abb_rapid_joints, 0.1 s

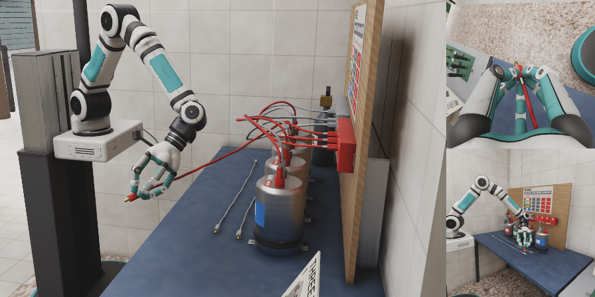R joints 29 30 104 -49 66 -51, 413 -391 185, -44 -54 -72, 45 56 -70, 18, tips 0 -17 147, 16 -5 147, 10 14 147, -10 14 146, -16 -5 147. Torso joints 605. Base. Camera 868 -1380 635, -21 93 -29, 97 23 0
MoveAbsJ [28.9,29.9,104.0,-48.8,66.0,-51.0], vmax, fine, tool0;
g_MoveTo 17.6;
Set_thumb [0.0,-16.6,146.6];
Set_index [16.1,-5.2,147.0];
Set_middle [9.6,13.7,147.0];
Set_ring [-9.8,13.9,146.5];
Set_little [-16.1,-5.4,146.6];
Set_torso [605.0];
Set_base [0.0,0.0,0.0];

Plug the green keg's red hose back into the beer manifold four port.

MoveAbsJ [28.9,30.0,104.0,-48.9,66.0,-50.9], vmax, fine, tool0;
g_MoveTo 16.8;
Set_thumb [0.0,-17.1,146.6];
Set_index [16.2,-5.3,146.9];
Set_middle [9.2,13.4,146.7];
Set_ring [-9.5,13.7,146.3];
Set_little [-16.2,-5.6,146.6];
Set_base [0.2,0.0,0.0];
